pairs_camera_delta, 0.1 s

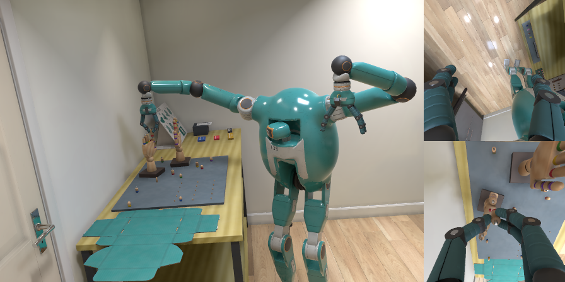R -333 -62 2115, 10 95 28, 99 -10 -3, 6, tips 0 -13 144, 12 10 146, -12 12 146. L 491 -47 1449, 10 96 26, -82 -6 56, 126, tips 0 75 145, 12 -74 147, -12 -74 147. Base. Camera 1560, -11 -96 -26

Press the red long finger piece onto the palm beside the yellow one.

R: position x=-3 y=+2 z=+0 rotation rx=+0.0 ry=+0.0 rz=+0.0 grip=-6 thumb thumb_x=+0 thumb_y=+6 thumb_z=-2 index index_x=+0 index_y=-5 index_z=-2 middle middle_x=+0 middle_y=-6 middle_z=-2 | L: position x=+0 y=+0 z=+0 | base forward=+0 left=+0 turn_left=+0.0
